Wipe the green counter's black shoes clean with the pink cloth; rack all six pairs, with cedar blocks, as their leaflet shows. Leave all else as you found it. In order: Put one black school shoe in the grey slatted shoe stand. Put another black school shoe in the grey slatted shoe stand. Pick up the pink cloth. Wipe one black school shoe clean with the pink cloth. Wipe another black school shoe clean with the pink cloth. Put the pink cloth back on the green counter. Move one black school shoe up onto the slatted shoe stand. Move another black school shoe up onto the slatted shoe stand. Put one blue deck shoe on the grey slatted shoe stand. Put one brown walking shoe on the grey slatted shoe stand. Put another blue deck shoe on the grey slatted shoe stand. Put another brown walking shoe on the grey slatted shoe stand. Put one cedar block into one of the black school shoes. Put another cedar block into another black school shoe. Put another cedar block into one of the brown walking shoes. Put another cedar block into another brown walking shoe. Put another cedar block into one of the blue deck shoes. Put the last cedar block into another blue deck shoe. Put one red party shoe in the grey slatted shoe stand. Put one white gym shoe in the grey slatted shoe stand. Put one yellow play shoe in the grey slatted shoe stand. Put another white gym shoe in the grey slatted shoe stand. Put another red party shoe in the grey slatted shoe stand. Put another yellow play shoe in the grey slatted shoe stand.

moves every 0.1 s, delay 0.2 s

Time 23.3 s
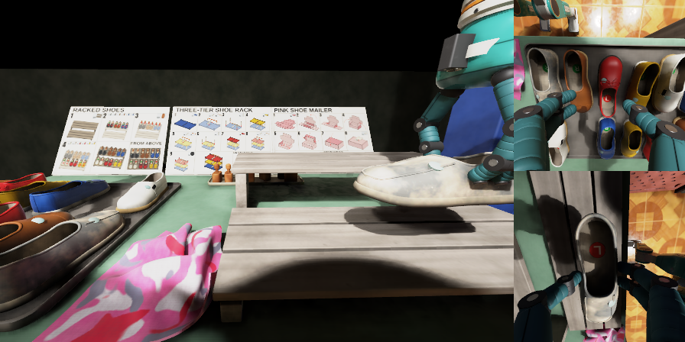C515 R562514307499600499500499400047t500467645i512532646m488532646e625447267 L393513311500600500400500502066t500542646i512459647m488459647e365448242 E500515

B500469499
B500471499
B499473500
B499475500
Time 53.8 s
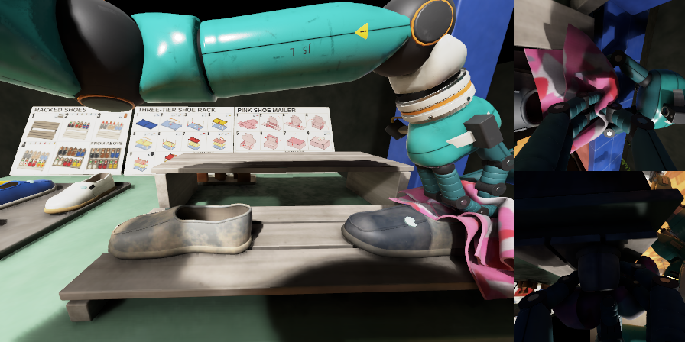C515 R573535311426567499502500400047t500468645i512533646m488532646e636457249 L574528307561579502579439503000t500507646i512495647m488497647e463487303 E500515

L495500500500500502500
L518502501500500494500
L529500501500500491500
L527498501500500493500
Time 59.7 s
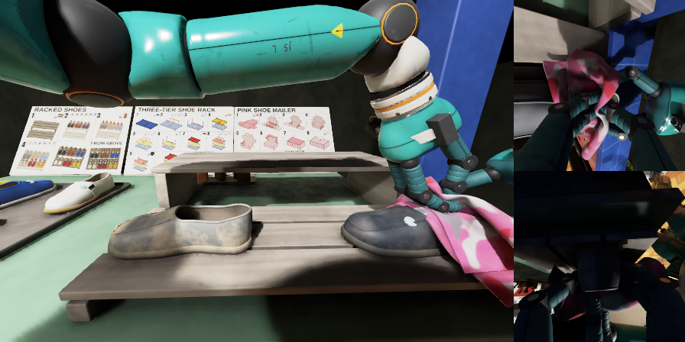C515 R573535311426567499502500400047t500468645i512533646m488532646e636457249 L566528312555584502584445503000t500507646i512496647m488497647e460486304 E500515

L530501501500500491500
L528499501500500493500
L507500500500500498500
L484503499500500504500
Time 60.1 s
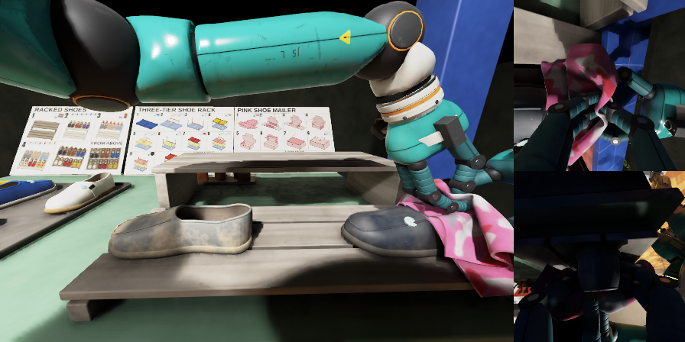C515 R573535311426567499502500400047t500468645i512533646m488532646e636457249 L573528313560580502580440503000t500507646i512496647m488497647e462487304 E500515

L472502499500500508500
L474500499500500508500
L495501500500500502500
L518502501500500494500
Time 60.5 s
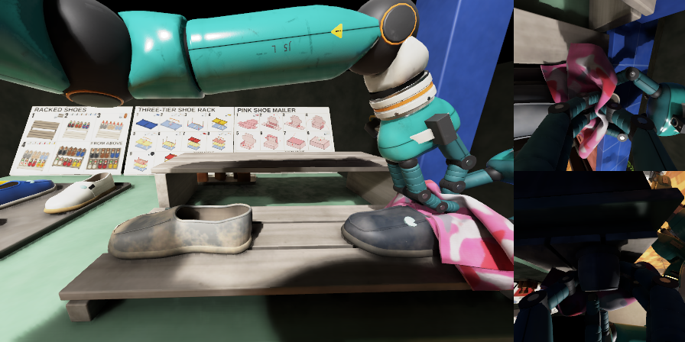C515 R573535311426567499502500400047t500468645i512533646m488532646e636457249 L566528312555584502584445502000t500507646i512496647m488497647e460486305 E500515

L530501501500500491500
L528499501500500493500
L508500500500500498500
L485503499500500504500
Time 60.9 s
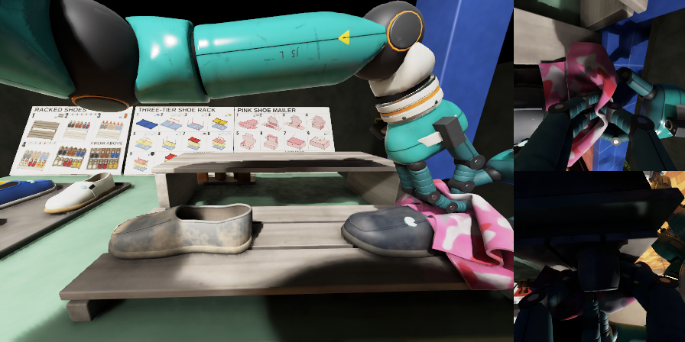C515 R573535311426567499502500400047t500468645i512533646m488532646e636457249 L572528313560580502580440502000t500507646i512496647m488497647e462487304 E500515

L473502498499500508500
L474499499499500508500
L495501500500500502500
L518502501500500494500
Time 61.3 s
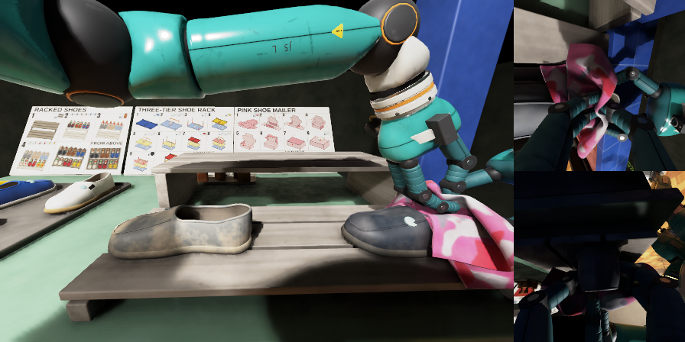C515 R573535311426567499502500400047t500468645i512533646m488532646e636457249 L566528312555584502584445503000t500507646i512496647m488497647e460486304 E500515

L530501501500500491500
L528499501500500492500
L507500500500500498500
L484503499500500504500
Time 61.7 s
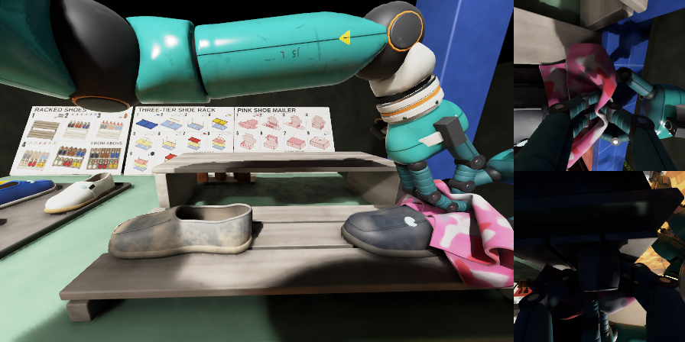C515 R573535311426567499502500400047t500468645i512533646m488532646e636457249 L573528313560580502580440503000t500507646i512496647m488497647e462487304 E500515

L472502499500500508500
L474499499499500509500
L495501500500500502500
L518502501500500494500
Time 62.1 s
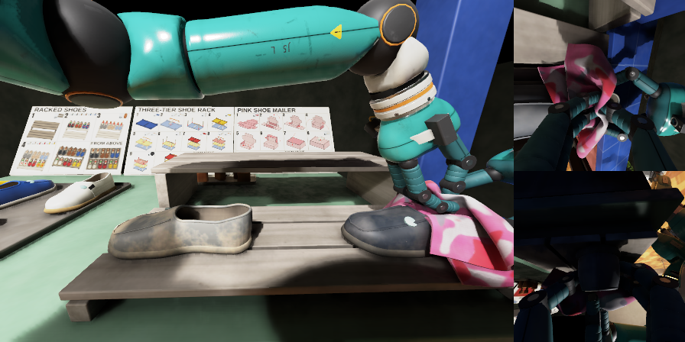C515 R573535311426567499502500400047t500468645i512533646m488532646e636457249 L566528312555583502583445503000t500507646i512496647m488497647e460486305 E500515

L530500501500500491500
L528499501500500493500
L507500500500500498500
L484503499500500504500
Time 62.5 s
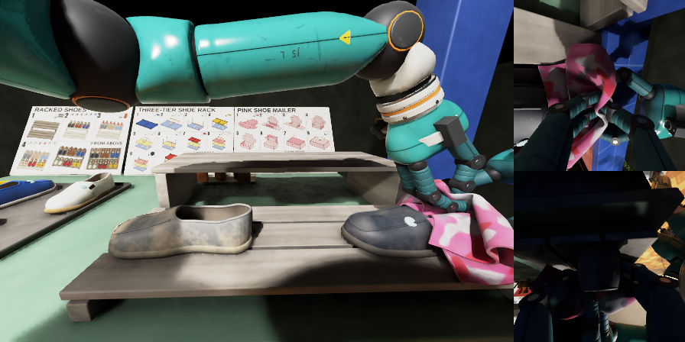C515 R573535311426567499502500400047t500468645i512533646m488532646e636457249 L573528313560580502580439503000t500507646i512496647m488497647e462487304 E500515

L472502499500500508500
L473499499499500509500
L494501500499500502500
L518502501500500494500
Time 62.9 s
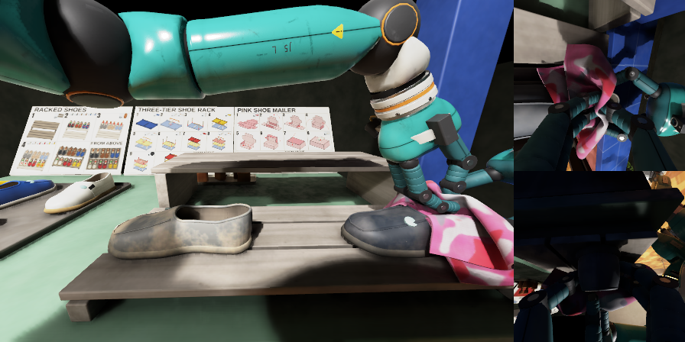C515 R573535311426567499502500400047t500468645i512533646m488532646e636457249 L566528312555583502583445503000t500507646i512496647m488497647e460486304 E500515

L527501501501500491500
L526499501501500492500
L516499500500500495500
L507500500
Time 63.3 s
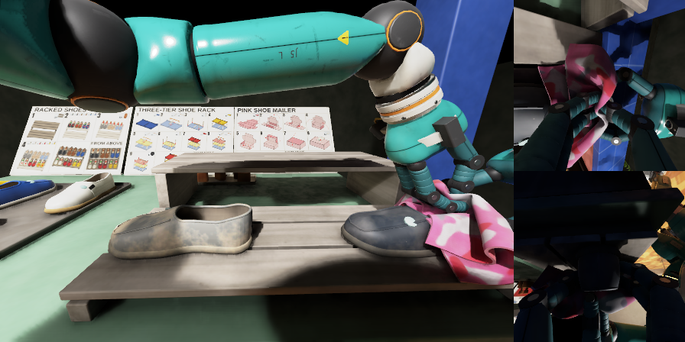C515 R573535311426567499502500400047t500468645i512533646m488532646e636457249 L572528313560580502580439503000t500507646i512496647m488497647e462487304 E500515

hold
hold
hold
hold
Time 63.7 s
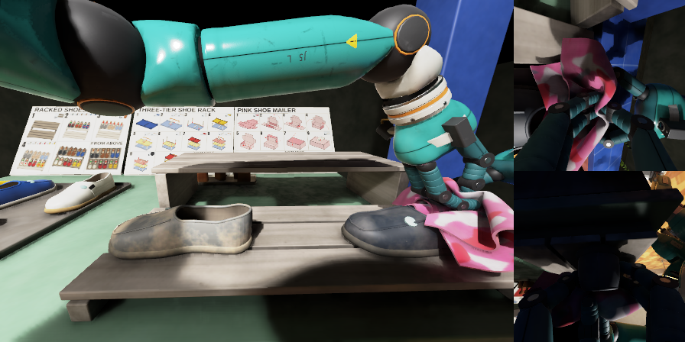C515 R573535311426567499501500400047t500468645i512533646m488532646e636457249 L574528313563578502578437503000t500507646i512496647m488497647e464488303 E500515

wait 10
L499492500
Ri500480495 L495482500
Rt500517496i500487498m500488498 L485468500
Rt500500499i500501500m500502500 L472459499
Rt500488500i500510500m500511500 L461459499
